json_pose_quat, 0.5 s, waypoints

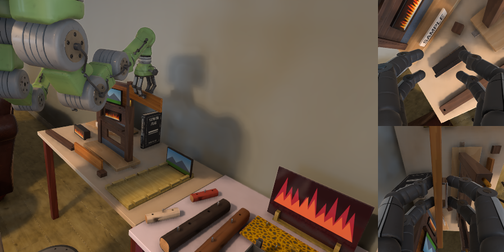R 577 107 342, 7 3 -100, -100 1 -7, 13, tips 18 -14 146, 18 15 146, -18 15 146, -18 -15 146. L 448 524 194, 53 0 -85, -57 -75 -35, 51, tips 19 34 147, 18 -34 147, -18 -33 146, -18 34 147. Base. Camera -129 -805 627, 71 61 -35, 68 -73 11
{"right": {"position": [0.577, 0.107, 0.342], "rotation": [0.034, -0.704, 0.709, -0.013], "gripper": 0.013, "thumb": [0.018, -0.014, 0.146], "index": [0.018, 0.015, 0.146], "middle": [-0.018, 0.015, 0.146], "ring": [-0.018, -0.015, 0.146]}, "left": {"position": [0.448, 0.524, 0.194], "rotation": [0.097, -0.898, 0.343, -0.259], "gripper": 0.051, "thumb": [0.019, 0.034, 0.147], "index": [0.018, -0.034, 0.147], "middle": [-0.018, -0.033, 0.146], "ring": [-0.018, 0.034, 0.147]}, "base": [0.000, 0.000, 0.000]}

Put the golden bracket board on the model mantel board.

{"right": {"position": [0.533, 0.231, 0.363], "rotation": [0.005, -0.707, 0.707, -0.004], "gripper": 0.000, "thumb": [0.018, 0.005, 0.137], "index": [0.018, -0.013, 0.132], "middle": [-0.018, -0.013, 0.132], "ring": [-0.018, 0.013, 0.132]}, "left": {"position": [0.449, 0.524, 0.195], "rotation": [0.096, -0.898, 0.343, -0.259], "middle": [-0.018, -0.034, 0.146]}}
